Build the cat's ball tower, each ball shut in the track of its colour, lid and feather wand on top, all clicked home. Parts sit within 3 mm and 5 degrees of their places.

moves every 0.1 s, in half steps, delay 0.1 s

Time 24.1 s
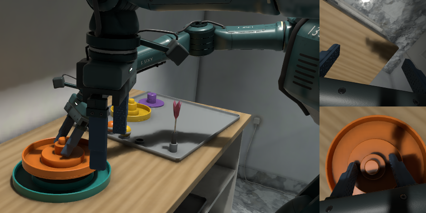C519 R451607467456586476453500588056e534543524 L491561373499600500487500401110e558500341

R511438533502506499496
R519456563500510500500
R528484590500512500500e523472586 Le500498500
R532504606499514498500e530482591
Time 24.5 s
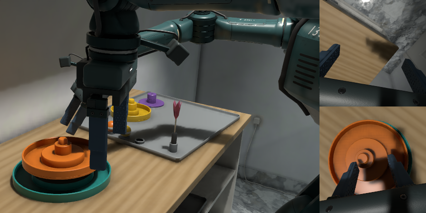C519 R455598479454586479459500591052e537536537 L491561373499600500487500401110e558500341

R531512604499512498500e536488585
R532518601502512499500e540496579
R531520604502514499500
R533522603499514498500
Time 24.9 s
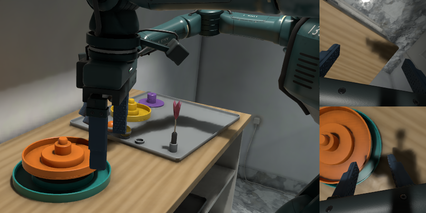C519 R462601501452587484468500595052e545535554 L491561373499600500487500401110e558500341

R531522604499514498500
R532522601500512500500
R531522600502512499500
R530520598502514499500e544500546
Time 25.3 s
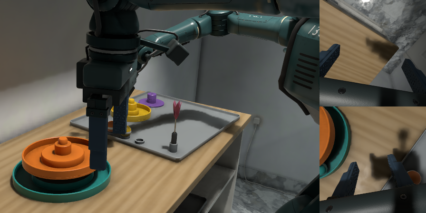C519 R468605523451587488477500597052e556536567 L491561373499600500487500401110e558500341

R526518591500512500500
R520514569500508500500
R514510545500506500500
R506506522
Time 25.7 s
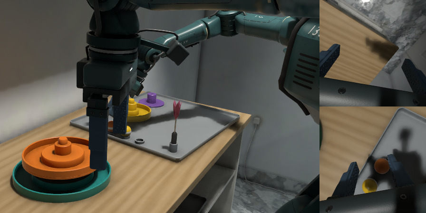C519 R473608538451587492484500599052e564537574 L491561373499600500487500401110e558500341

R502502508
hold
hold
R500510500
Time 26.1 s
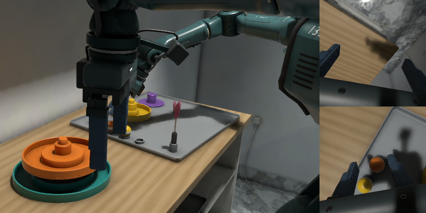C519 R473608539451587492484500599052e564537574 L491561373499600500487500401110e558500341

R498524501
R499542503
R499550503
R501548502
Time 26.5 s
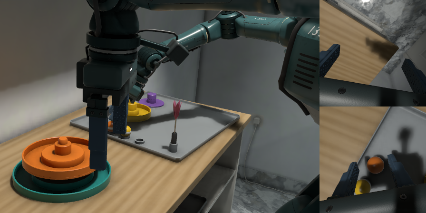C519 R473616539451587492484500599052e563540573 L491561373499600500487500401110e558500341

R500540500
R500532500
R500522500
hold
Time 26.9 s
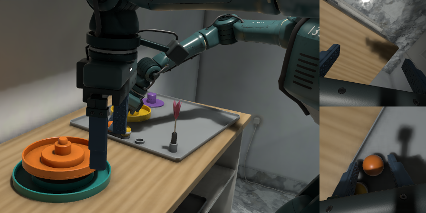C519 R473623539451587492484500599052e562544572 L491561373499600500487500401110e558500341

R500502500
hold
R500500500499500498460
R500500500499500498460
R500500500500500500460
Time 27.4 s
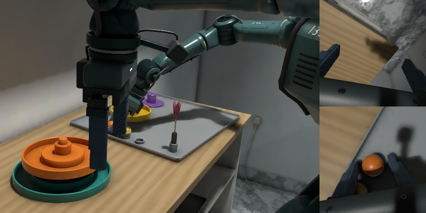C519 R473623539451587492484500599043e562544572 L491561373499600500487500401110e558500341

R500500500501500502462
hold
hold
hold
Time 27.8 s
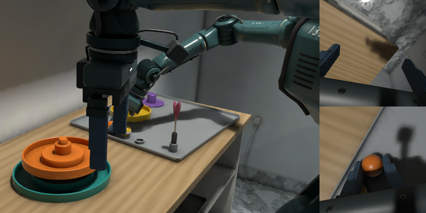C519 R473623539451587492484500599034e562544572 L491561373499600500487500401110e558500341

hold
R500486500
R500468496e502478503
R496448472500494500500
R494442448499490498500
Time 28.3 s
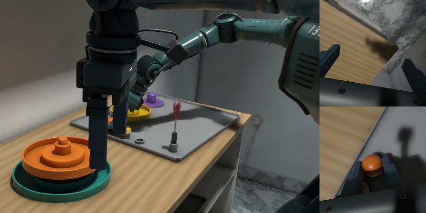C519 R473617537451587492483500599034e562541572 L491561373499600500487500401110e558500341

R493446422499486498500
R492454408500486500500
R492462399500484500500
R490468400500484500500e459484459
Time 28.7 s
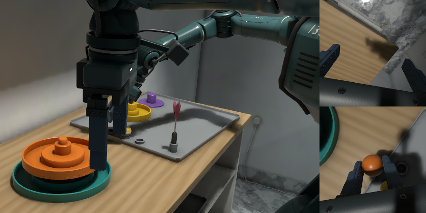C519 R471607519452587486473500596034e556537567 L491561373499600500487500401110e558500341

R491472397500484500500e457484453
R492474396500486500500e457488448
R491474395498486501500e457490444
R490474396500486500500
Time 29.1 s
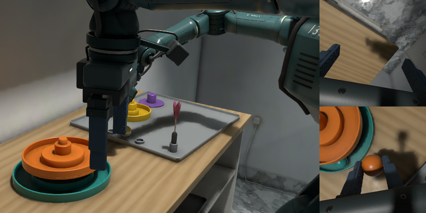C519 R469602497454587481462500593034e547534557 L491561373499600500487500401110e558500341

R491474402500486500500
R492478408500486500500
R495482430498490501500
R497488454498494501500
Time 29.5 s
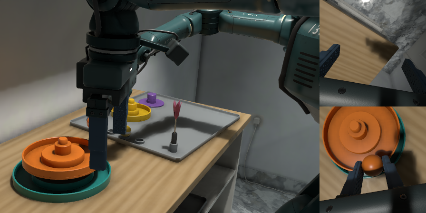C519 R467597478456587477454501589034e541533545 L491561373499600500487500401110e558500341

R497492479
R500498491500498500500
R500500500
hold
